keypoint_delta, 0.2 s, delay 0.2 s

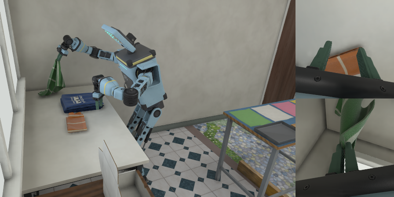R -790 600 2139, -50 87 0, 66 38 -65, 4. L -317 789 1593, 0 100 0, -25 0 -97, 50. Base. Camera 1769, 2 40 91, 100 -6 0

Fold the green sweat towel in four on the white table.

R516449501473478495469481508 L500500500 B500500500
